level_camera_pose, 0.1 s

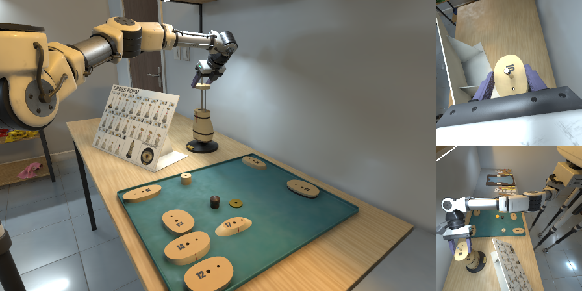R -71 159 1084, -45 72 52, 78 4 63, 62. Base. Camera 447, 1 37 93, 100 -2 0
R482540521455572552578504563062 B500500500

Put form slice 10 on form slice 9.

R482550521455572552578504563058
